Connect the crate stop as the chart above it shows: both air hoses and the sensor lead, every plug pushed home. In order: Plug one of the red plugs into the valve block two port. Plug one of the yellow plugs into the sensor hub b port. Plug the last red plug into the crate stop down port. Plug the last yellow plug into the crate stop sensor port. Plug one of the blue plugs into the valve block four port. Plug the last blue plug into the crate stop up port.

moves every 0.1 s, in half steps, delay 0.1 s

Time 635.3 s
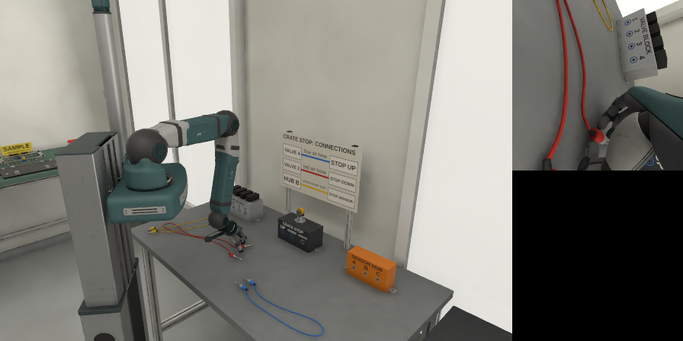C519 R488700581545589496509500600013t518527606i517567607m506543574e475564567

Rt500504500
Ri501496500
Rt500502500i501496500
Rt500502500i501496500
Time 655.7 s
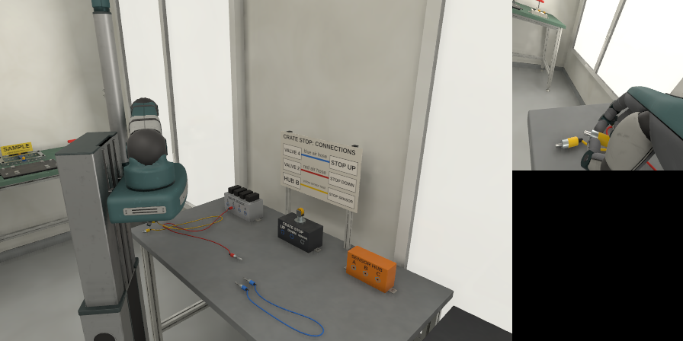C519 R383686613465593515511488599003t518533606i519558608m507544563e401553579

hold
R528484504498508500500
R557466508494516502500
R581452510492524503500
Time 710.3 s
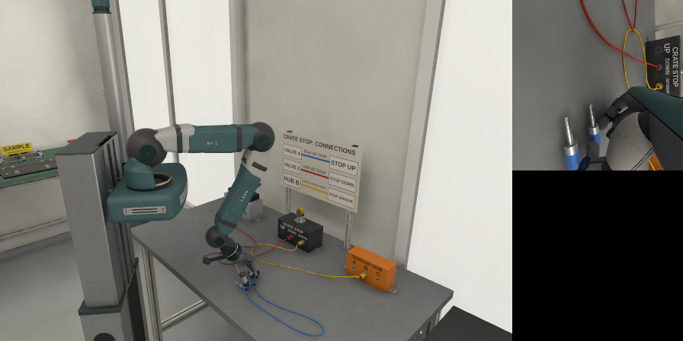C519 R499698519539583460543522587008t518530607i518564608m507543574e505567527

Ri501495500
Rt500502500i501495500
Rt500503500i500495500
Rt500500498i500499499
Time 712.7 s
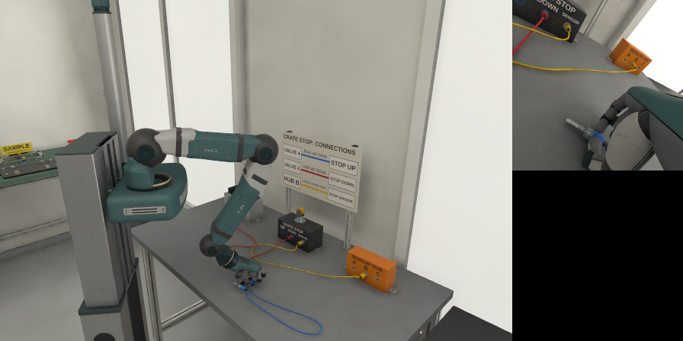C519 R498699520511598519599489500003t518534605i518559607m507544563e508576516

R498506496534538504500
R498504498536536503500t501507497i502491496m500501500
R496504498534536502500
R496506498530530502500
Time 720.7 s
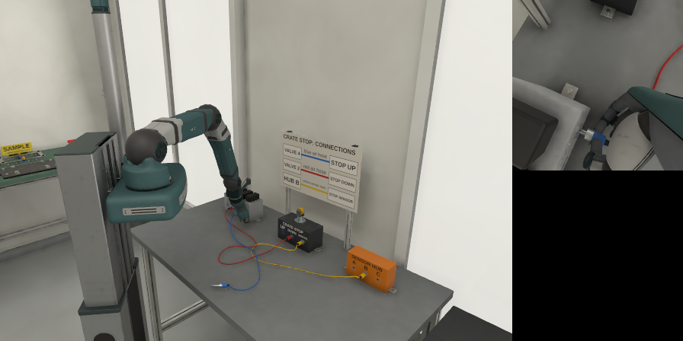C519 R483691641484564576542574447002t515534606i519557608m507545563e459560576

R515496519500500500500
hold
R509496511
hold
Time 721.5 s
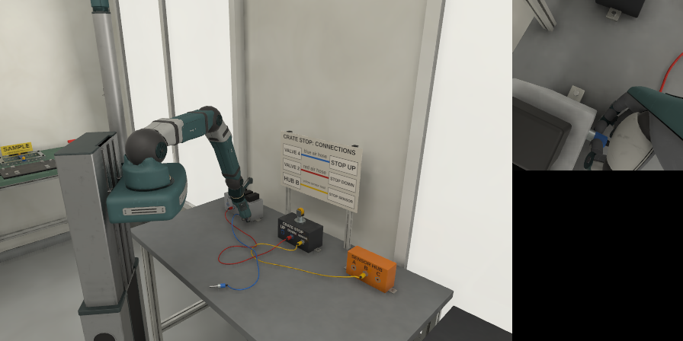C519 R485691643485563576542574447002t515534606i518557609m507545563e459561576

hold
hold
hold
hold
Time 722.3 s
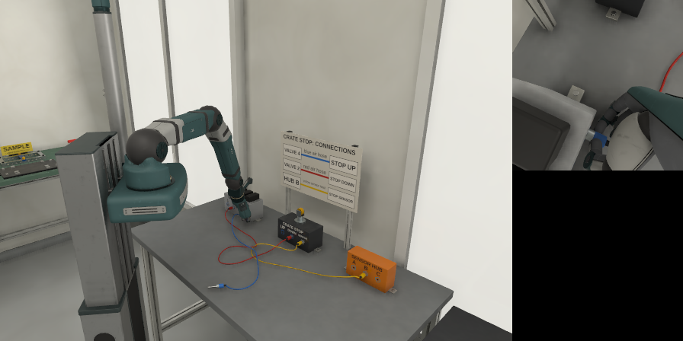C519 R485691643484563576542574447002t516534607i519557609m507545563e459561576

hold
hold
hold
hold
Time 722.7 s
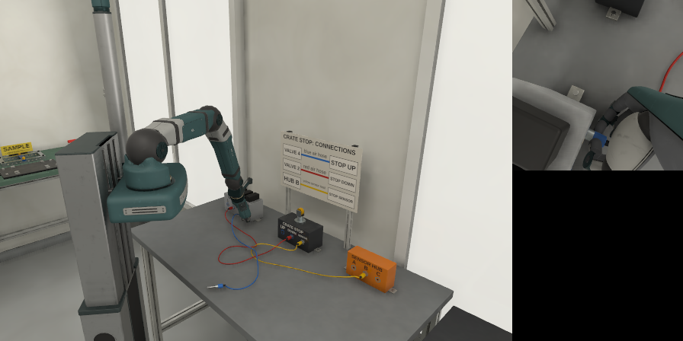C519 R485691643484563576542574447002t516534607i519557609m507545563e459561576

hold
hold
hold
hold
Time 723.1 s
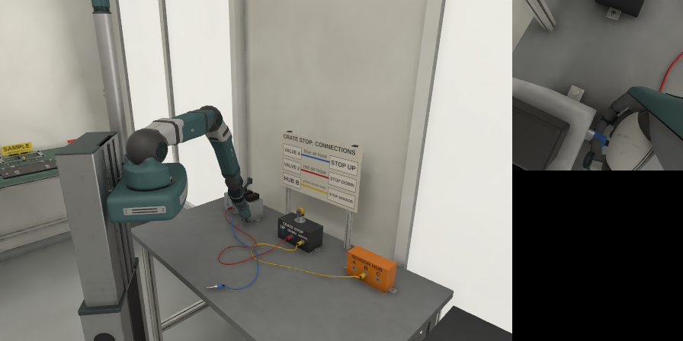C519 R485691643484563576542574447002t516534607i519557609m507545563e459561576

hold
hold
hold
hold
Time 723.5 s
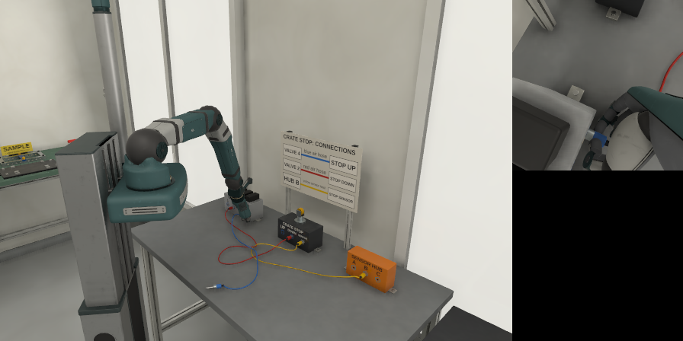C519 R485691643484563576542574447002t516534607i519557609m507545563e459561576

hold
hold
hold
hold
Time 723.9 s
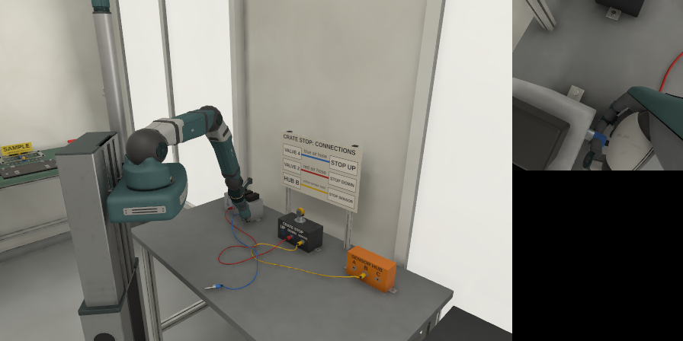C519 R485691643484563576542574447002t516534607i519557609m507545563e459561576

hold
hold
Rt507519490
hold
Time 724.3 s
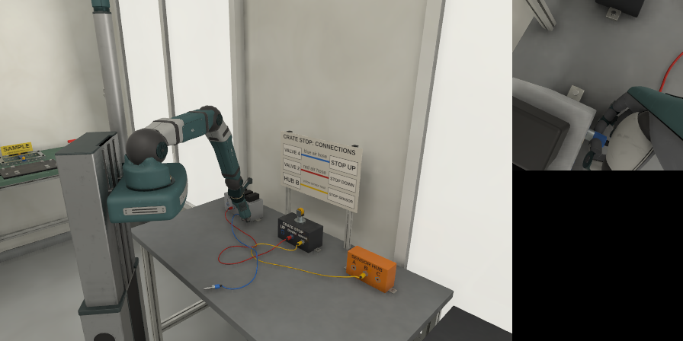C519 R485691643484563576542574447002t516534607i519557609m507545563e459561576

hold
hold
hold
hold
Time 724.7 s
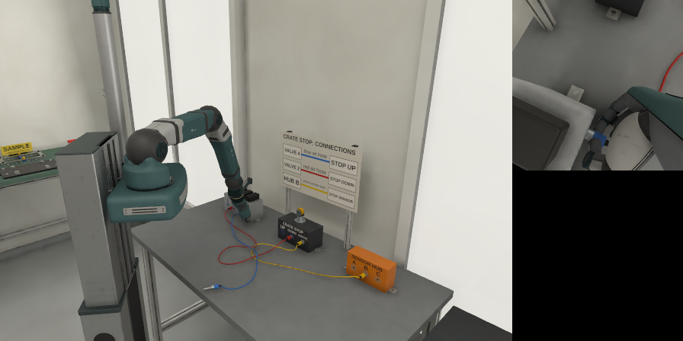C519 R484691643484563576542574447002t517534607i519557609m507545563e459561576

hold
hold
hold
hold
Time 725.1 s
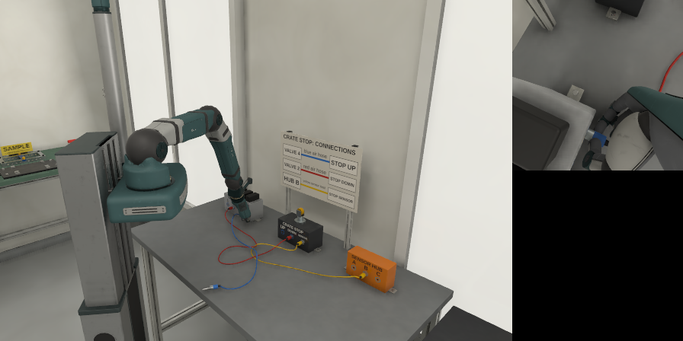C519 R484691643484563576542574447002t517534607i519557609m507545563e459561576

hold
hold
hold
hold
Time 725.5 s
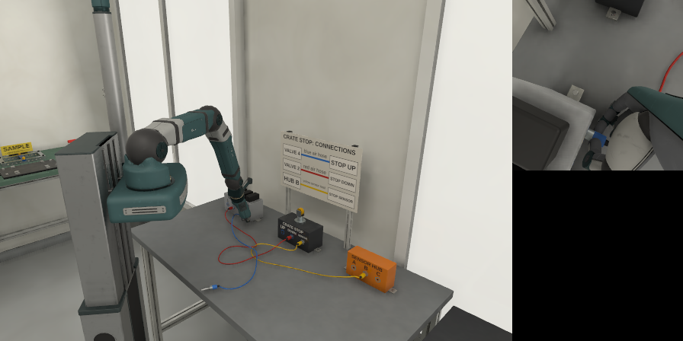C519 R484691643484563576542574447002t517534607i519557609m507545563e459561576

hold
hold
hold
hold
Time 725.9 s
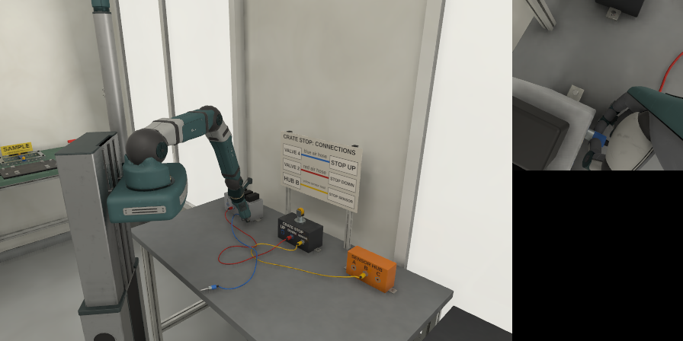C519 R484691643484563576542574447002t517534607i519557609m507545563e459561576

hold
hold
hold
hold
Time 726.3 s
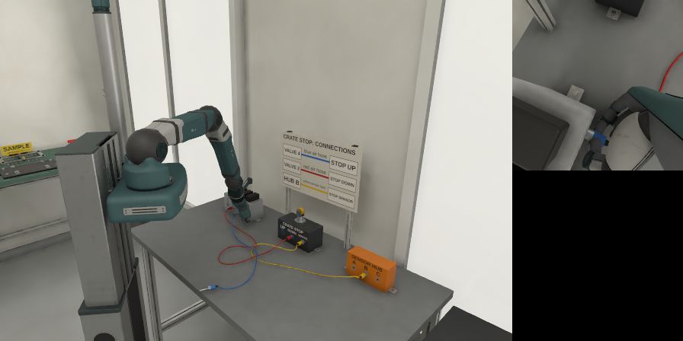C519 R484691643484563576542574447002t517534607i519557609m507545563e459561576

hold
hold
hold
hold
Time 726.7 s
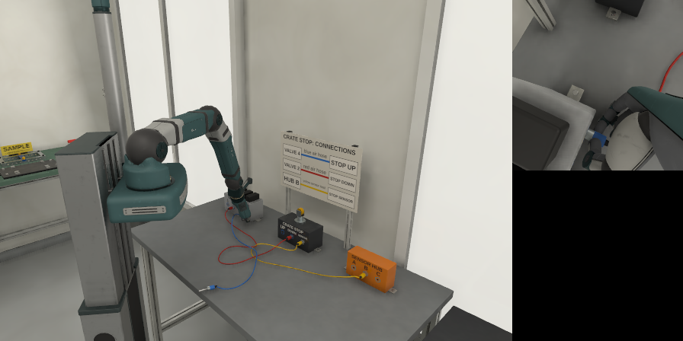C519 R484691643484563576542574447002t517534607i519557609m507545563e459561576

hold
hold
hold
hold
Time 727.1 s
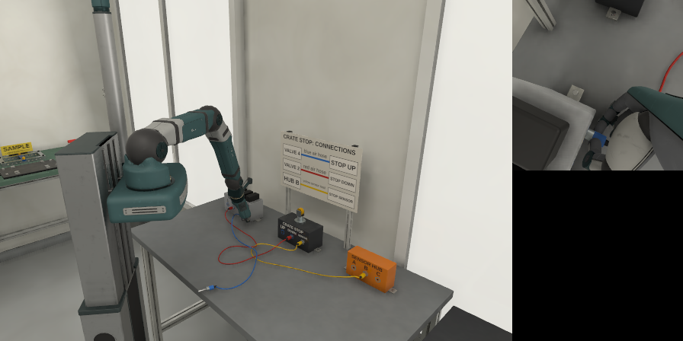C519 R484691643484563576542574447002t517534607i519557609m507545563e459561576

hold
Rt507519491i504481485
hold
hold
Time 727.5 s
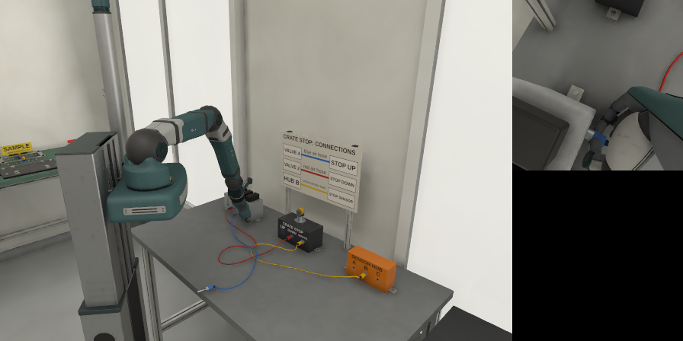C519 R484691643484563576542574447002t517534607i519557609m507545563e459561576

hold
hold
hold
hold
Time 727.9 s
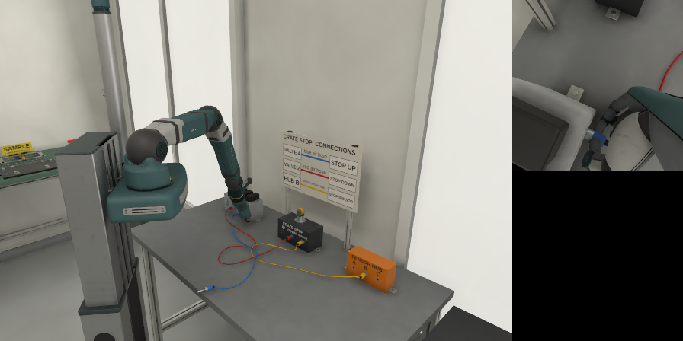C519 R484691643484563576542574447002t517534607i519557609m507545563e459561576

hold
hold
hold
hold
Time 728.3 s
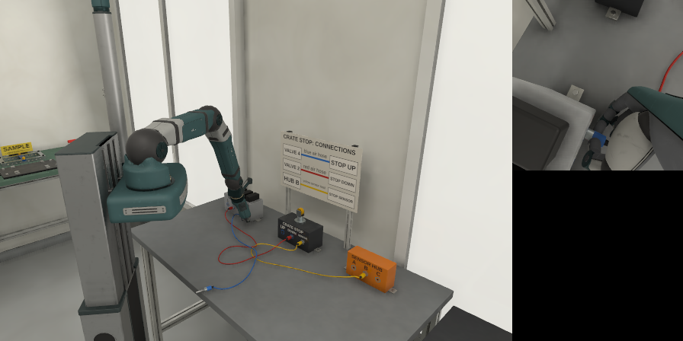C519 R484691643484563576542574447002t517534607i519557609m507545563e459561576

hold
hold
hold
hold
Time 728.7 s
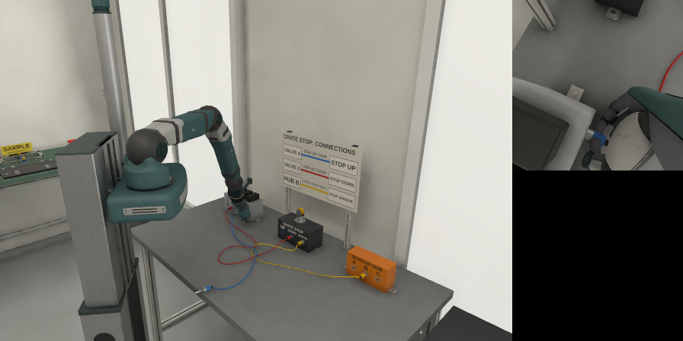C519 R484691643484563576542574447002t517534607i519557609m507545563e459561576

hold
hold
hold
hold
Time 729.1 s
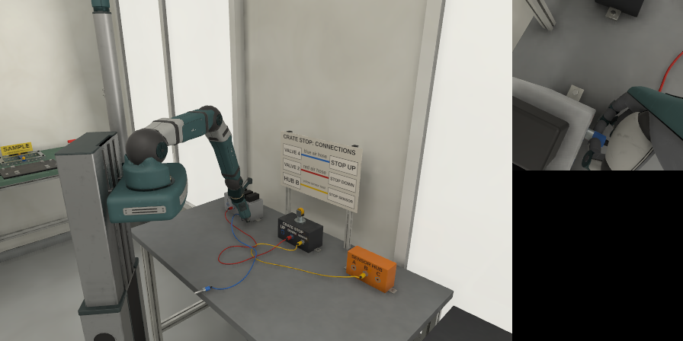C519 R484691643484563576542574447002t517534607i519557609m507545563e459561576

hold
hold
hold
hold
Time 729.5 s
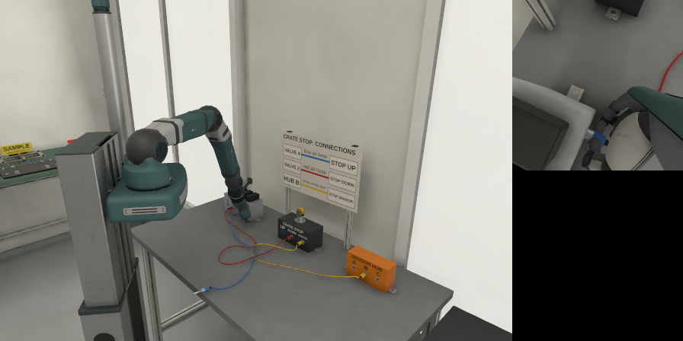C519 R484691643484563576542574447002t517534607i519557609m507545563e459561576

hold
hold
hold
hold
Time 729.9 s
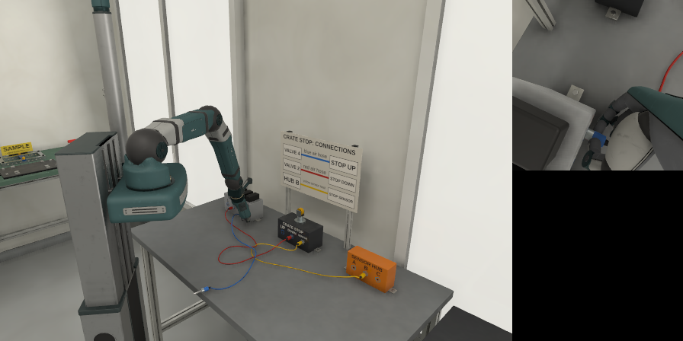C519 R484691643484563576542574447002t517534607i519557609m507545563e459561576

hold
Rt507518491i504481484
hold
hold
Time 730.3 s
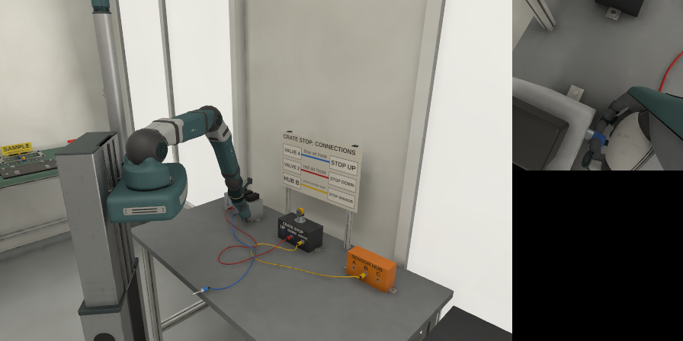C519 R484691643484563576542574447002t517534607i519557608m507545563e459561576

hold
hold
hold
Rt507518492i504482487
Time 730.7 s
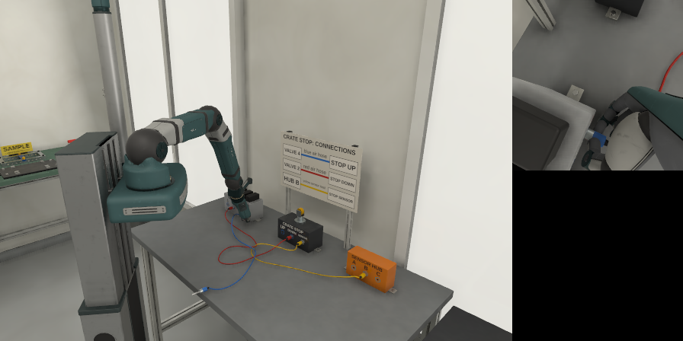C519 R484691643484563576542574447002t518534607i519557608m507545563e459561576

Rt504509497i502490494
Rt500499500i501500500
Rt500497500i500503500
Rt499495500i499505499
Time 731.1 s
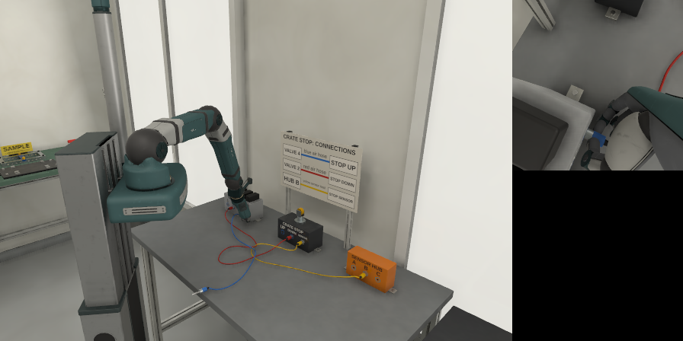C519 R484691642484563576542574447003t518533607i520557609m507545563e459561576

Rt499493500i498510499m500499503
Rm500499506
Rt500499499i499505500
Ri499501500m499500506
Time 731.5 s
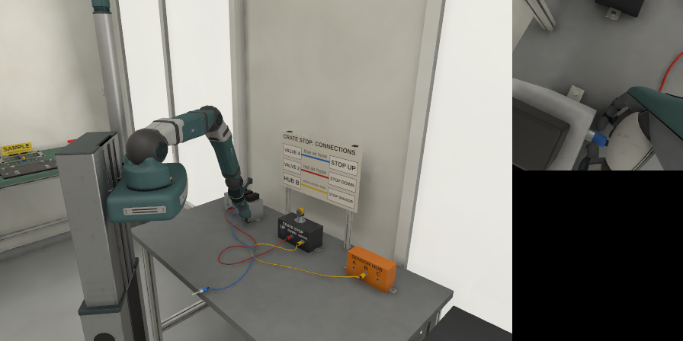C519 R485691643484563576541574447015t517526607i518567608m507544567e459561576

Rm499500505
R498500498i500499500m500499505
R498500496
R498498496
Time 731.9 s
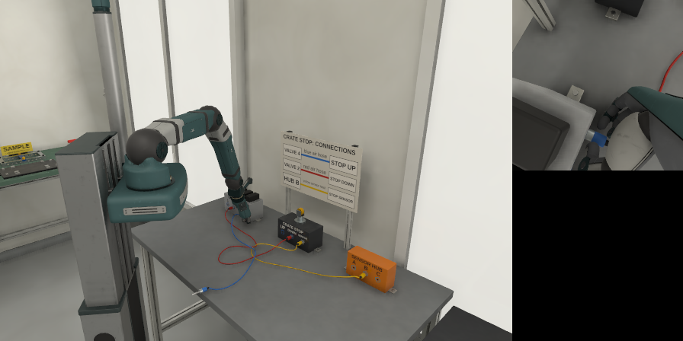C519 R484691642484563576541574447013t518527606i517567608m506543573e459561576

R495486488
R492466476
R488462451500494496500
R482472419502486494500
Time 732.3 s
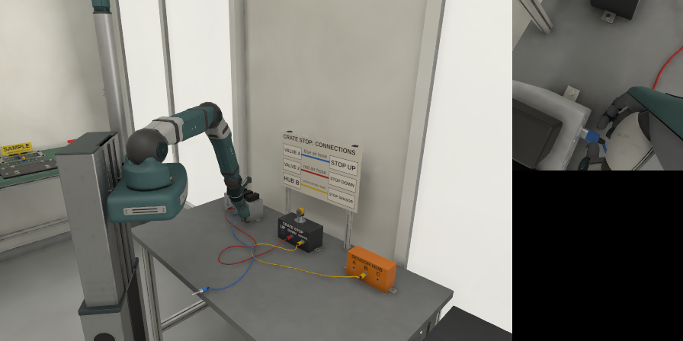C519 R483686639484563576542574447012t518527606i518566608m507543574e459553575

R478484397503482490500
R478494389503480488500
R479500383503478486500
R479502383501480486500
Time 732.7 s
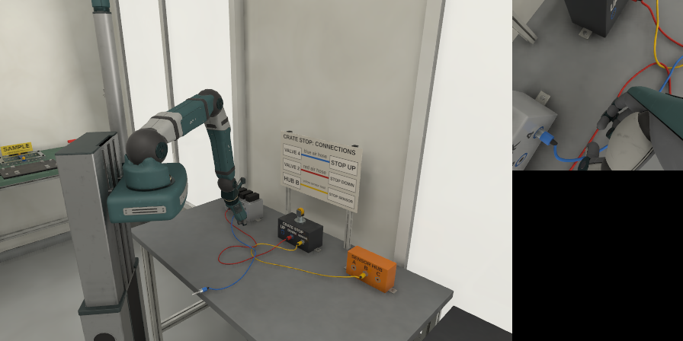C519 R478683616479563574555571455012t518527606i518566608m507543574e463544571

R480502385501480486500
R479502383501482484500
R479502381501484484500
R479500383501486484500
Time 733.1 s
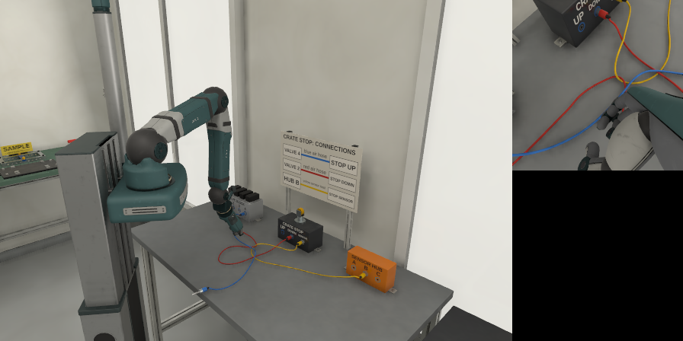C519 R473684591476566572568564465012t518527606i518566608m507543574e469545568

R482502385499488484500
R481502383499488482500
R479504383497492482500
R480504385497496484500
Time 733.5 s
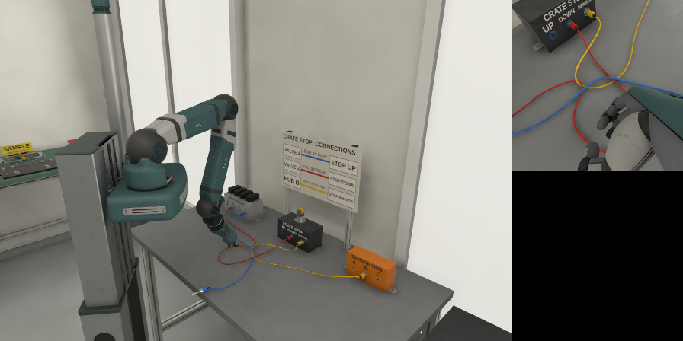C519 R469684566478569568579554471012t518527606i518566608m507543574e479554563

R478506389497500484500
R478508391495504484500
R478510393495508484500
R476510395493514484500
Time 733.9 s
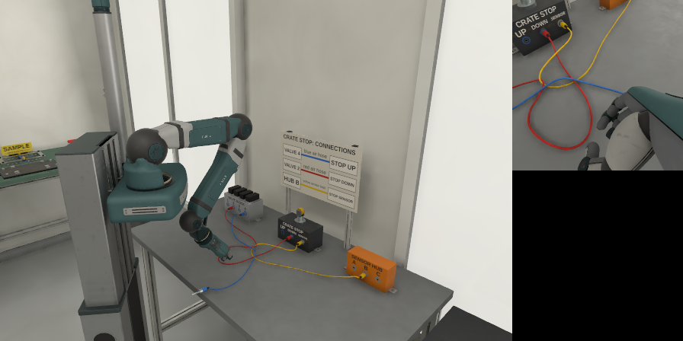C519 R464685542487574566585543468012t518527606i518566608m507543574e492573550

R475510400493520486500
R473512404491526487500
R473514404489536487500
R473514408489544489500
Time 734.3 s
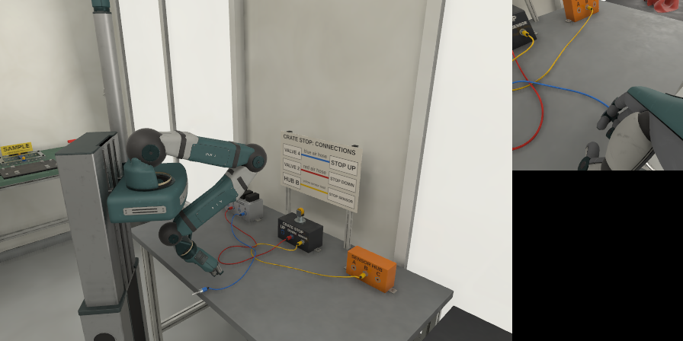C519 R459687521505579561582532452012t518527606i518566608m507543574e502595522

R474512422489546493500
R477510435490544495500
R485506459492532497500
R493504482
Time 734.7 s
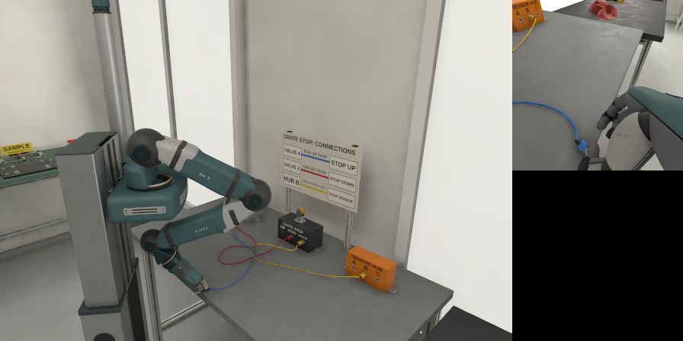C519 R454690505527583549564523426012t518527606i518566608m507543574e500607490

hold
hold
R500500500498498500500t500499500i500501500
R502504504492484501500t499493500i499507500
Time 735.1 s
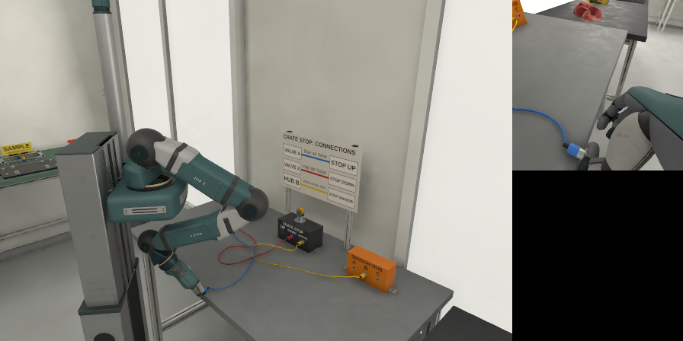C519 R454690504529583548562522424012t518527606i518566608m507543574e500607489

R505508512484466499500
R507512518478454498500t499495500
R507514518476450498500
R507514518476450498500
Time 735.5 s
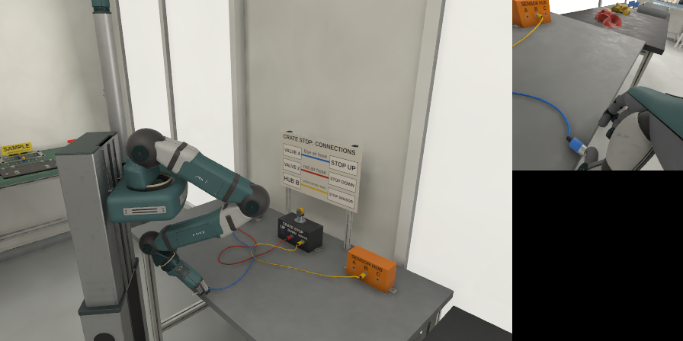C519 R454692506518589543580513441022t517521606i517573608m507543574e501605497

R505516516478454496500
R505518516480458495500
R505522514482464495500
R503526510488474497500
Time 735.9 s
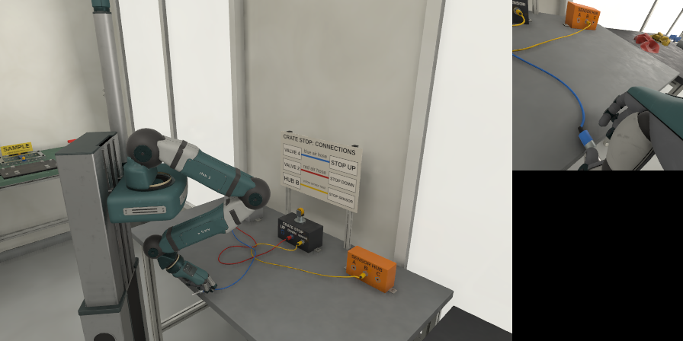C519 R455696509508595532595503469022t516521606i517573608m507543574e501605507

R500526506492482499500
R500516504
hold
R500502500
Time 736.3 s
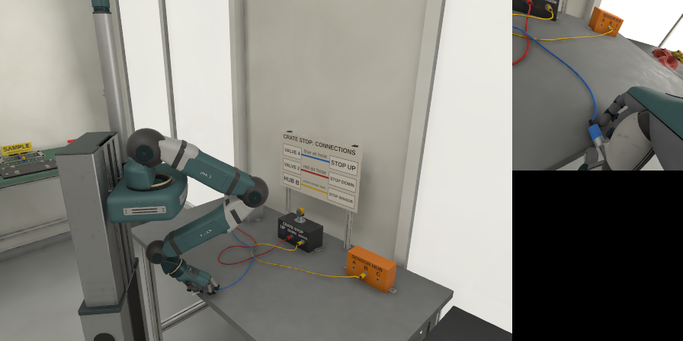C519 R456700510506596527598500480022t516521606i517573607m507543574e500606510

hold
Rt501505500i501495500
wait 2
Rt500502500i500496501
Ri500496501
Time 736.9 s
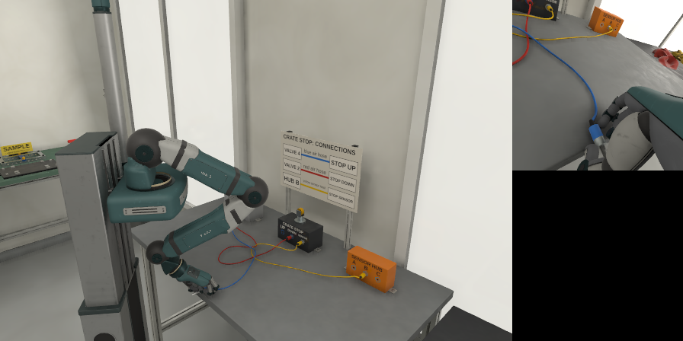C519 R456701510505596527598500480015t517526606i518568607m507543574e500606509

Rt500502500i500496501
Rt500503500i500495500
Rt500504500i500495500
Ri500495500
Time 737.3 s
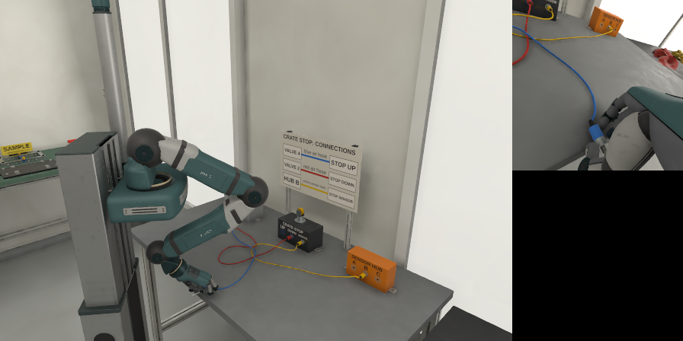C519 R456700510505596527598500480010t517528606i518563607m507543574e500606509

Rt500503500i500495500
Rt500503500i500495500
R500502500t500500499i500499499
Rt501504498i501497498m500500498
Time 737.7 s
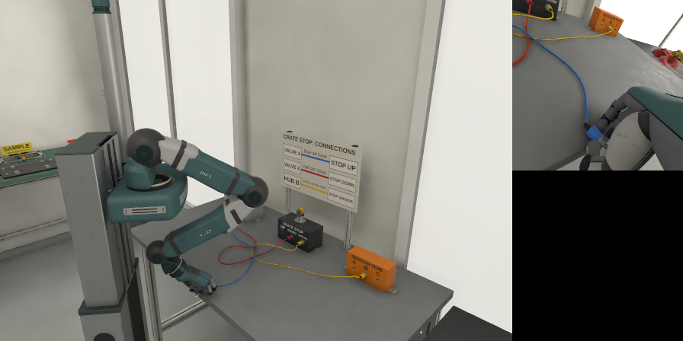C519 R456700510505596527598500480005t517531607i518559608m507543574e500606509

Rt501507496i501494496m500500497
R502500500498498500500t501508497m500500497
R508488503492486499500i501493498m500500497
R515478509486474495500t501503500i501495499m500500497
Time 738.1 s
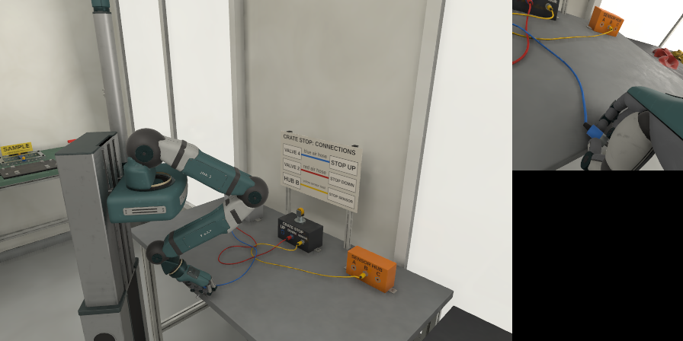C519 R456700510505596526598500482003t518533605i518558606m507543571e500604510

R521480513481466493500t500501500i500496499m500500497
R521486513479464493500i501496498m500500497
R523492510479464491500t500502499m500500497
R523496510479464491500m500500497
